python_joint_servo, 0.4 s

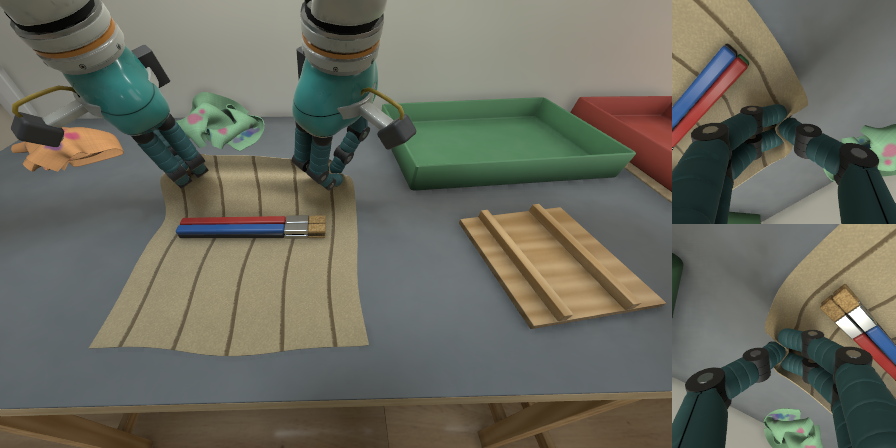R joints 73 27 -69 93 53 -83 -57, 485 4 66, 31 5 -95, -69 70 -18, 0, tips 0 -8 143, 12 4 145, -12 4 145. L joints 72 59 -77 108 -119 68 115, 491 194 66, 32 -2 -95, 67 71 21, 0, tips 0 5 142, 12 -6 145, -12 -7 145. Torso joints 486. Base. Head 0 45. Camera 189 0 265, 71 0 -71, 0 -100 0
right.servo_j([1.269, 0.480, -1.205, 1.627, 0.927, -1.449, -1.003])
right.gripper.move(0.000)
right.move_thumb(0.000, -0.008, 0.143)
right.move_index(0.012, 0.004, 0.145)
right.move_middle(-0.012, 0.004, 0.145)
left.servo_j([1.251, 1.032, -1.344, 1.882, -2.082, 1.184, 2.012])
left.gripper.move(0.000)
left.move_thumb(0.000, 0.005, 0.142)
left.move_index(0.012, -0.006, 0.145)
left.move_middle(-0.012, -0.007, 0.145)
torso.move(0.486)
base.move(0.000, 0.000, 0.000)
head.move(-0.002, 0.785)

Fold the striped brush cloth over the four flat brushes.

right.servo_j([1.259, 0.520, -1.274, 1.816, 0.765, -1.486, -0.835])
right.move_thumb(0.000, 0.006, 0.136)
right.move_index(0.012, -0.010, 0.139)
right.move_middle(-0.012, -0.009, 0.139)
left.servo_j([1.190, 1.098, -1.351, 2.076, -2.328, 1.201, 2.198])
left.move_thumb(0.000, -0.008, 0.135)
left.move_index(0.012, 0.006, 0.140)
left.move_middle(-0.012, 0.007, 0.139)
head.move(-0.005, 0.784)
